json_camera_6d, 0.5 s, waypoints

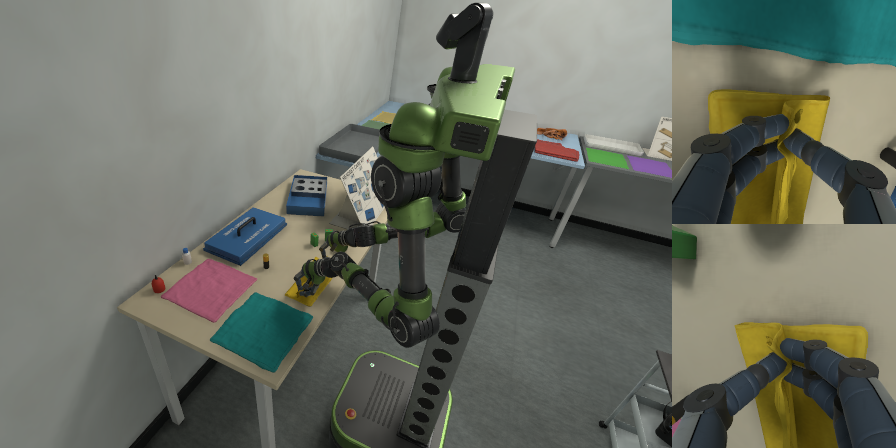R -39 148 1526, -40 65 65, 80 59 -10, 0, tips 0 -7 145, 12 6 146, -12 4 147. L -124 244 1374, -41 65 64, -81 -58 7, 0, tips 0 8 144, 12 -5 146, -12 -3 146. Base. Camera 1014, 6 -83 -56
{"right": {"position": [-0.039, 0.148, 1.526], "rotation": [0.446, -0.481, 0.755, 0.801, 0.590, -0.098], "gripper": 0.000, "thumb": [0.000, -0.007, 0.145], "index": [0.012, 0.006, 0.146], "middle": [-0.012, 0.004, 0.147]}, "left": {"position": [-0.124, 0.244, 1.374], "rotation": [-0.415, 0.489, -0.767, -0.813, -0.577, 0.072], "gripper": 0.000, "thumb": [0.000, 0.008, 0.144], "index": [0.012, -0.005, 0.146], "middle": [-0.012, -0.003, 0.146]}, "base": [0.000, 0.000, 0.000]}

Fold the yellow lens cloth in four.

{"right": {"position": [-0.038, 0.156, 1.530], "rotation": [0.439, -0.482, 0.758, 0.790, 0.609, -0.070], "gripper": 0.000, "thumb": [0.000, 0.022, 0.126], "index": [0.012, -0.017, 0.133], "middle": [-0.012, -0.020, 0.133]}, "left": {"position": [-0.122, 0.252, 1.380], "rotation": [-0.415, 0.489, -0.768, -0.801, -0.596, 0.053], "gripper": 0.000, "thumb": [0.000, -0.019, 0.127], "index": [0.012, 0.017, 0.134], "middle": [-0.012, 0.020, 0.133]}, "base": [0.000, 0.000, 0.000]}
